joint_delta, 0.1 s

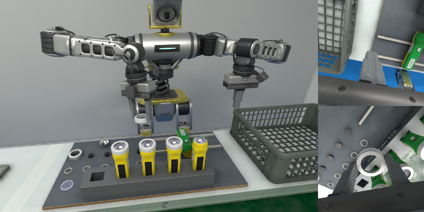R joints 105 44 -101 115 95 -80 -73, 410 -138 220, 10 6 -99, 59 80 10, 51. L joints 82 58 -74 119 -89 100 -119, 378 224 219, 0 0 -100, -1 -100 0, 0. Torso joints 463. Base. Camera 957 -138 520, -89 10 -44, 12 99 -2

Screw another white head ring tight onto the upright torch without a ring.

R476389514401491516300498 L500500500500501500500500 B500500500
